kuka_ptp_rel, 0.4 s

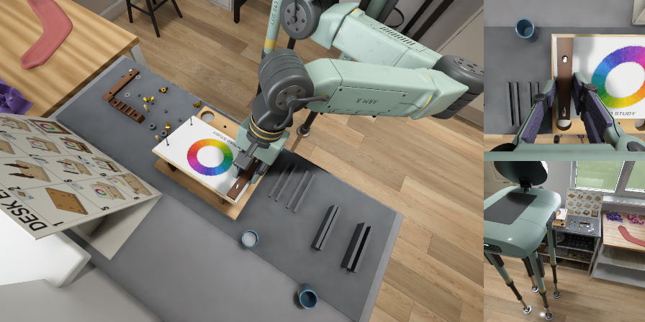R joints -80 95 72 127 87 91 -50, 642 104 891, 26 1 -96, 4 -100 0, 29. Torso joints 593. Base. Camera 804 170 1375, -34 -18 -92, -57 82 5

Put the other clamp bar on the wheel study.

PTP_REL {A1 -0.21, A2 0.65, A3 -1.25, A4 -0.14, A5 -1.26, A6 0.57, A7 0.10}
GRIP(32.1)
